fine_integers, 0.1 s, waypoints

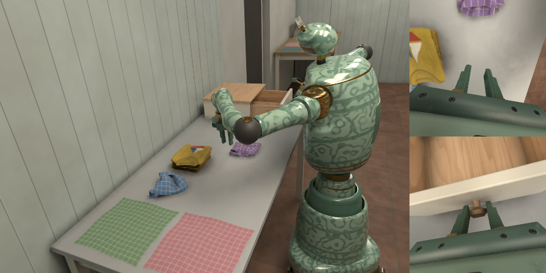R 318 -448 856, 60 1 -80, 2 -100 0, 34. L 453 262 932, -2 -8 -100, -98 20 0, 28. Base. Camera -48 1391 1558, 43 -79 -43, -90 -44 -9
31850,-44795,85599,-29734,-204,-9858,3377,45315,26203,93177,19436,-23798,805,2830,0,0,0

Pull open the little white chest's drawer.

30908,-44885,85759,-29800,-192,-9728,0,45226,26190,93216,19441,-23805,825,2830,21,0,10
